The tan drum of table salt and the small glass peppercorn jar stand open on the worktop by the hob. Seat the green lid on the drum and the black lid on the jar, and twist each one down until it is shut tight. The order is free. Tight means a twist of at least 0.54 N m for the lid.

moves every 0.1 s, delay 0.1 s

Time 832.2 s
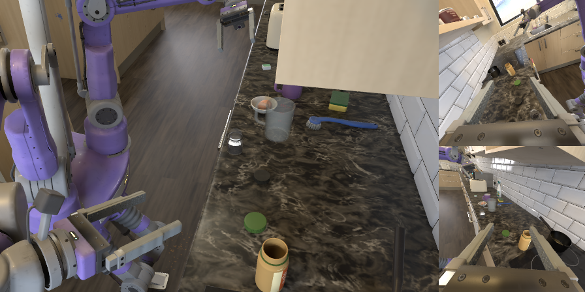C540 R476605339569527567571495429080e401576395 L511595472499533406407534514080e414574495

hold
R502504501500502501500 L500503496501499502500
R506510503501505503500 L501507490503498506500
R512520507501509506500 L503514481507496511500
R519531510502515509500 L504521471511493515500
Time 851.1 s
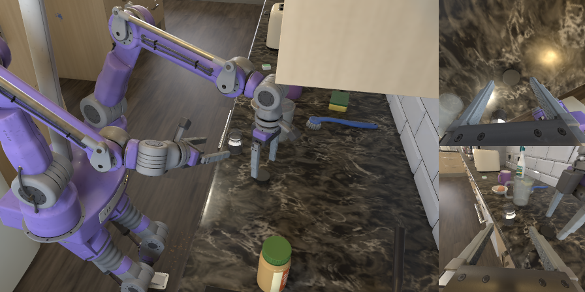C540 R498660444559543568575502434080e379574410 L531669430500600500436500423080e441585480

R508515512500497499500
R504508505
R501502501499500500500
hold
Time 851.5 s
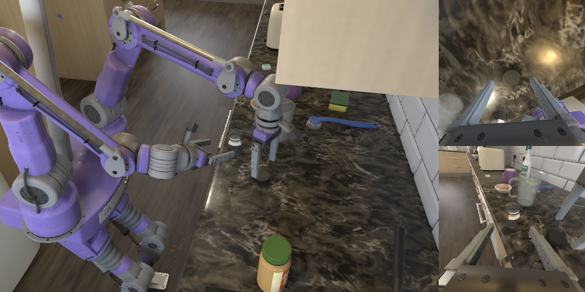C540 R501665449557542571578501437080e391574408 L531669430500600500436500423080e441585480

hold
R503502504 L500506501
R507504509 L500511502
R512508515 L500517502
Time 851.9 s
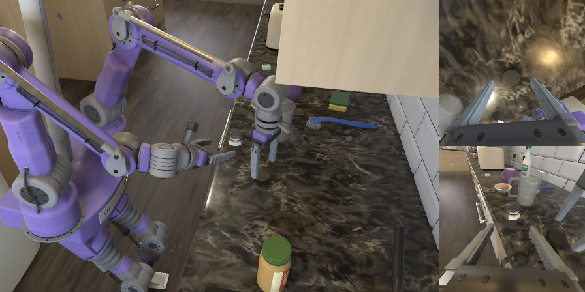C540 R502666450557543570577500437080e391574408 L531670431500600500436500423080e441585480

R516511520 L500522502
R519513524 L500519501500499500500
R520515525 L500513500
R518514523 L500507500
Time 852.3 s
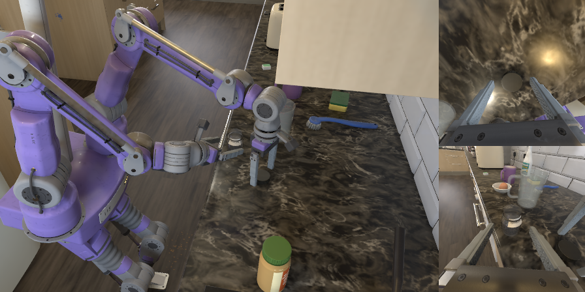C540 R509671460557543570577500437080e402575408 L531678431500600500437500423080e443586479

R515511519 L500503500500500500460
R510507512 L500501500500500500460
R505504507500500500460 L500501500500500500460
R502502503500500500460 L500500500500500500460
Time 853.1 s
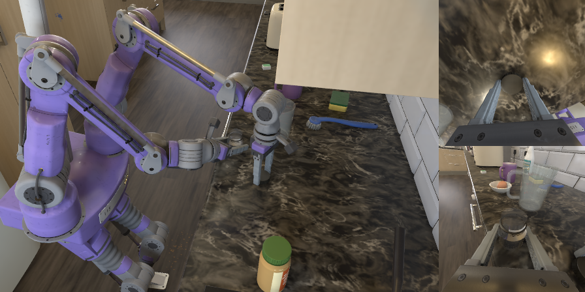C540 R515676468557543570577500437053e414579411 L531680431500600500437500423047e444586479

R500500499500500500490 L500500500500500500490
R500500500500500500490
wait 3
L500492501
L500482503
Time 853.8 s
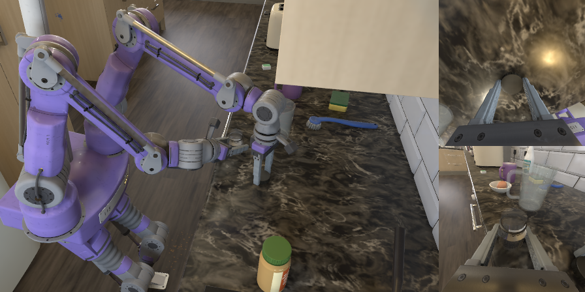C540 R515676467557543570577500437053e414579411 L531680431500600500437500423047e444586479

L499471511500499500500
L499463519500497500500
L497463529500495500500
L493467536500493500500
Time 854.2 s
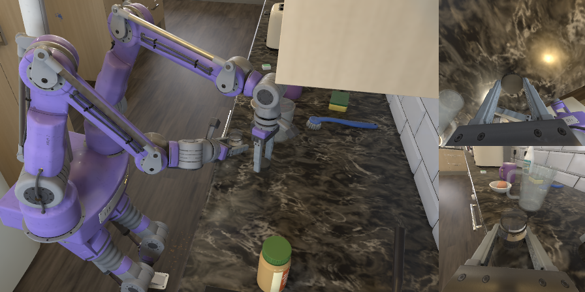C540 R515676467557542570577500437053e414579411 L530670435500600500438500422047e440584482

L483476539500493500500
L474486538500494500500
L469496536501494500500
L468504533501495501500
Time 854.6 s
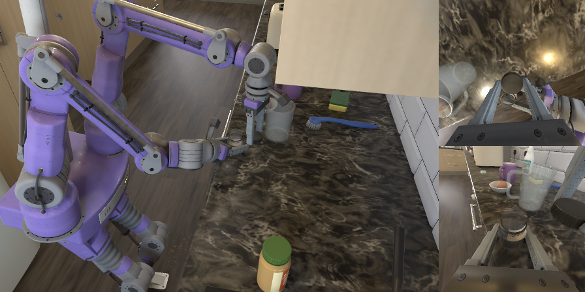C540 R515676467557542570577500437053e414579411 L524657452501600500446500416047e427578490

L475507524500496501500
L485507515
L493504507
hold
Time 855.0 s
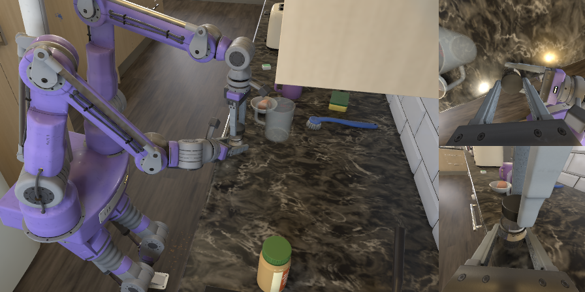C540 R515676468557543570577500437053e414579411 L513659463500600500452500413047e416575494

hold
hold
L501503500
L501506500
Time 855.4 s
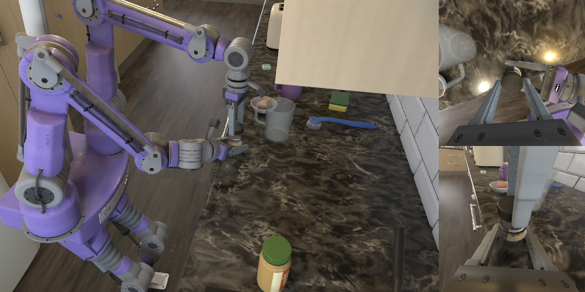C540 R515676468557543570577500437053e414579411 L512660464500600500451500413047e415575494

L501506500500502500500
L500505500500507500500
L500504500500518500500
L500503500500528500500
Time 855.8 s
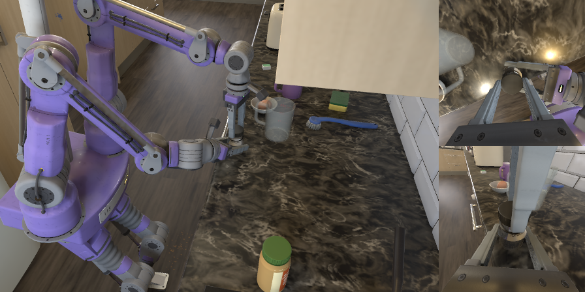C540 R515676468557543570577500437053e414579411 L512662464500600500444500417047e416575494

L501502500500532500500
L500501500500530500500
L500501500500518500500
hold
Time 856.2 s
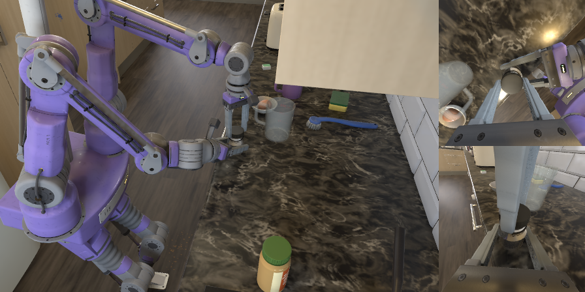C540 R515676468557542570577500437053e414579411 L512663464500600500414500449047e416575494

hold
L500500500500500500500
hold
L500502500
L500504500500504500500
L500503500500522500500
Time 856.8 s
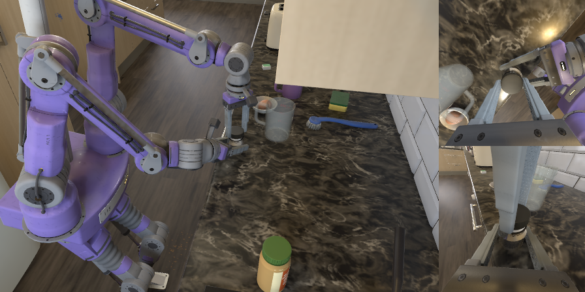C540 R515676468557542570577500437053e414579411 L513663464500600500413500450047e417575494

L500502500500542500500
L501502500500551500500
L501502501500553500500
L501501500500554500500
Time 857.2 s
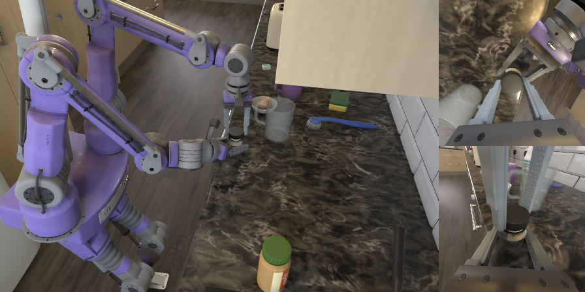C540 R515676468557543570577500437053e414579411 L512664464500600500400500501047e417575494

L501501500500554500500
L501501500500553500500
L502501500500553499500
L502501500500553499500
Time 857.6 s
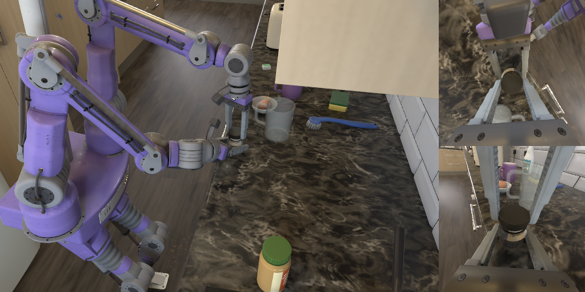C540 R515676468557543570577500437053e414579411 L512664464500600500431500572047e417575494

L502501500500553500500
L501501500500554500500
L501501499500554499500
L501501499500553499500
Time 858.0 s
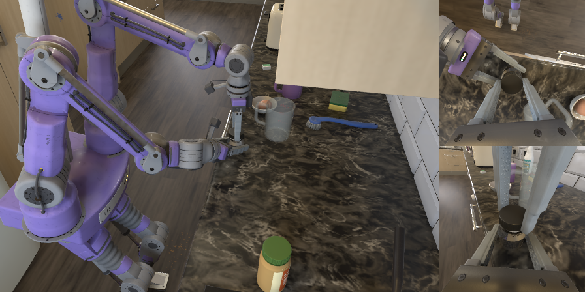C540 R516676467557543570577500437053e414579411 L512664464499600500504500600047e417575494

L501501499500553500500
L501501499499554500500
L501501499499554500500
L501501499500553500500
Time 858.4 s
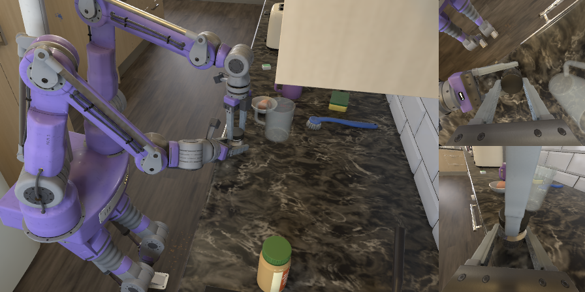C540 R516676467557542570577500437053e414579411 L512664464499600500575500566047e417575494

L501501499500553500500
L500501499499554500500
L500501499499554500500
L500501499500553500500
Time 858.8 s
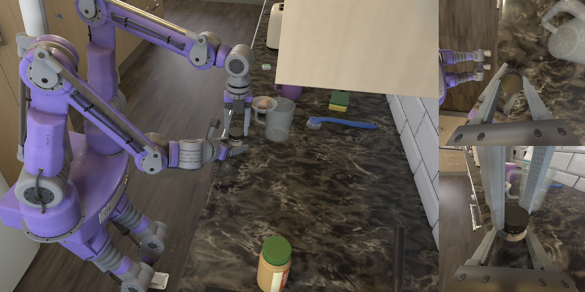C540 R516676467557542570577500437053e414579411 L513664464499600500600501492047e417575494

L500501499500553500500
L500501499500554500500
L500501499500552500500
L499501499500543500500
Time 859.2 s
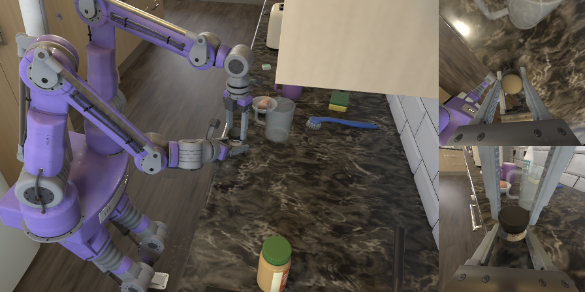C540 R516676467558542570577500436053e414579411 L513664464500600501564500423047e417575494

L499501500500532500500
L500501500500519500500
R500500501500498500490
R500500501500498500490
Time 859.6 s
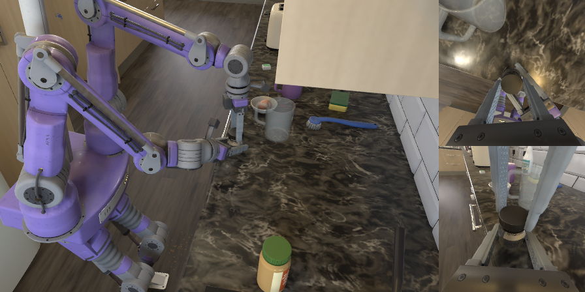C540 R515676467558542569576500436052e414579411 L513664464500600501524501403047e417575494

R500500501500498500490
hold
hold
L499501499500508501500
L499501499500513501500
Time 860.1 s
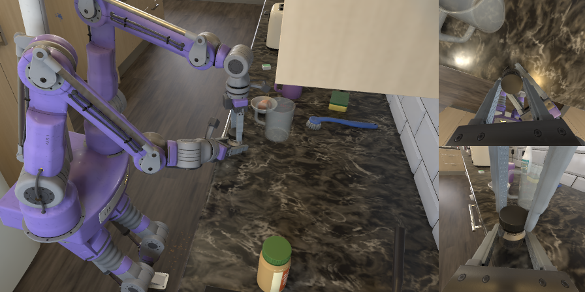C540 R515676467559543569576500435052e414578411 L513664464500600501522500402047e417575494

L499501499500512500500
hold
L500501500
hold
L500501500500505500515
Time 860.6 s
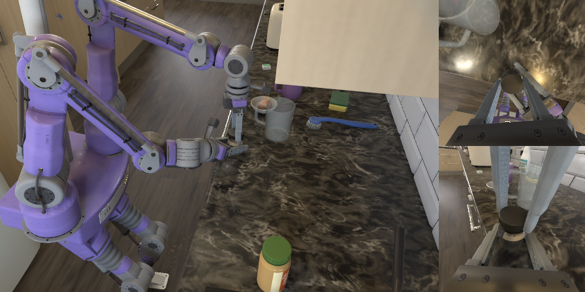C540 R516676467560543567575500433052e413578411 L513664464500600501515501401047e417575494

hold
hold
hold
hold
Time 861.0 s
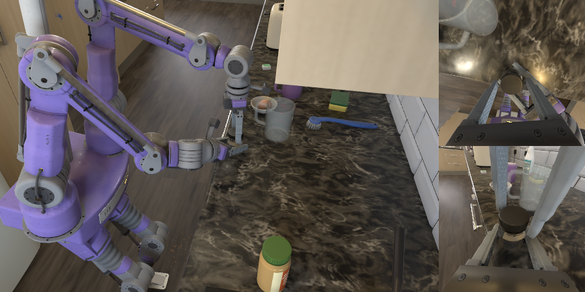C540 R515676468557543570578500437052e414579411 L513665464500600501512501401062e417575494

L500497500
L500494500
L500488502499500499500
L499482505499499497500
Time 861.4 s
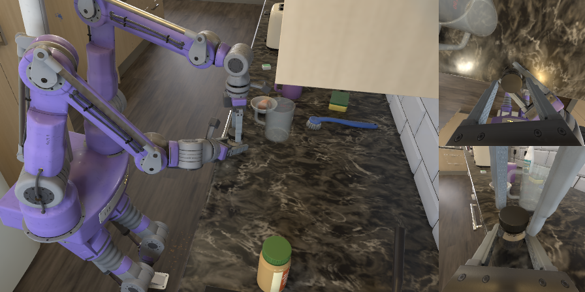C540 R515676467557543570577500437052e414579411 L513663464500600500510500401062e417575494

L498480513499498491500
L498482520499497485500
L497486526499496481500
L498489529498495478518
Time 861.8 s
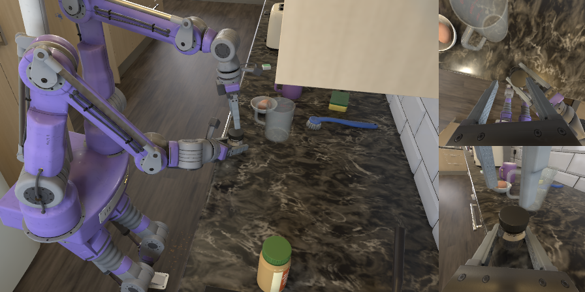C540 R515676467557543570577500437052e414579411 L512655470517599499513496401062e405574497

L498489530496494476500
L497489530495492477500
L497490527494491480500
L498491524494490482500
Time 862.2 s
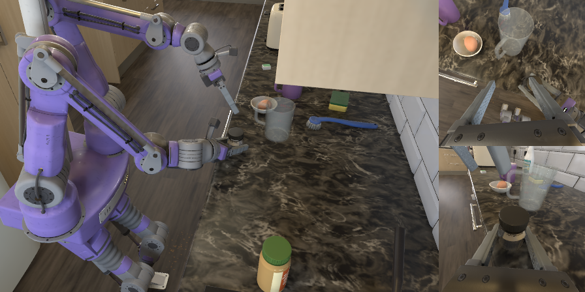C540 R515676467557543570577500437052e414579411 L511650484549587496521484403080e381576500

L498494518495492487500
L498496511496494492500
L500498505498497496500
hold
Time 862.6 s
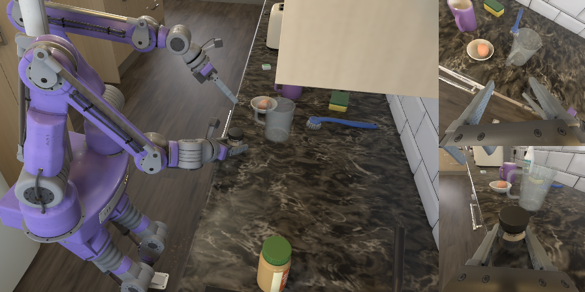C540 R515676467557543570577500437052e414579411 L510647490564577496527473408080e368581497

hold
R500500500500500500528
hold
hold
hold
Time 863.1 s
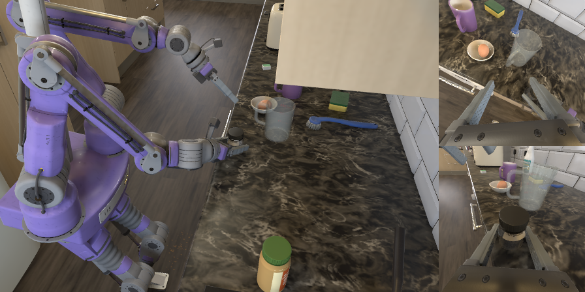C540 R515676467557543570577500437063e414579411 L510647490564577496527473408080e367581497

hold
hold
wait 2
R499499498
R494495492
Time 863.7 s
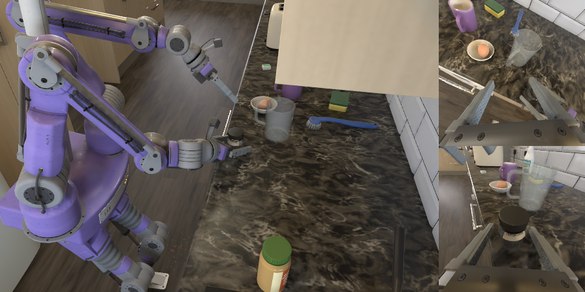C540 R515676467557543570577500437080e414579411 L510647490564577496527473408080e367581497

R487491485
R480486477
R477481472
R479477474
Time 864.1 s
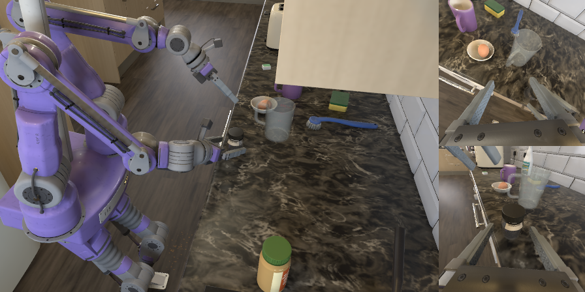C540 R509671459557543570577500437080e406576409 L510647490564577496527473408080e368581497

R483476480
R490480488
R497485495
R500492499
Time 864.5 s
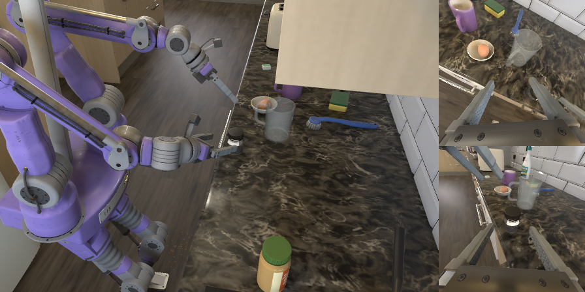C540 R502661452557543570577500437080e389574408 L510647490564577496527473408080e368581497

R500497500
hold
hold
hold
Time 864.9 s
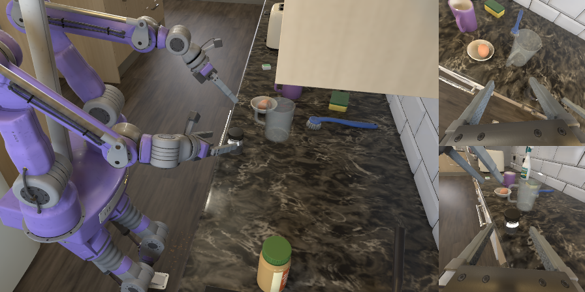C540 R502660452557543570577500437080e386573408 L510647490564577496527473408080e367581497

hold
hold
hold
hold
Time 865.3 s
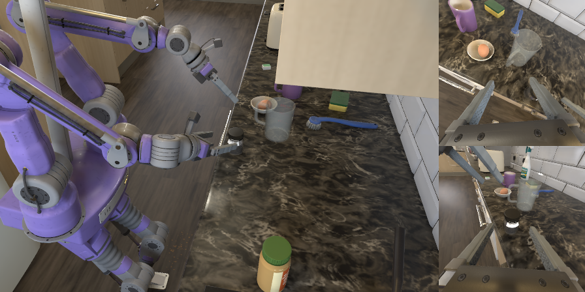C540 R502660452557543570577500437080e386573408 L510647490564577496527473408080e367581497

hold
hold
hold
hold
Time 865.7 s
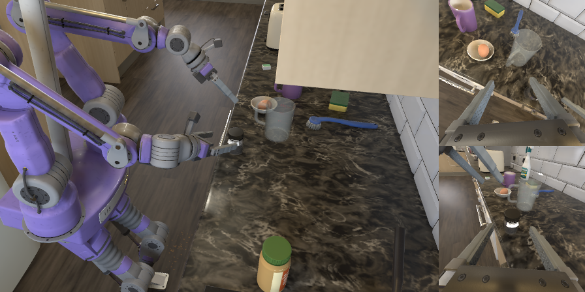C540 R502660452557543570577500437080e386573408 L510647490564577496527473408080e367581497

done
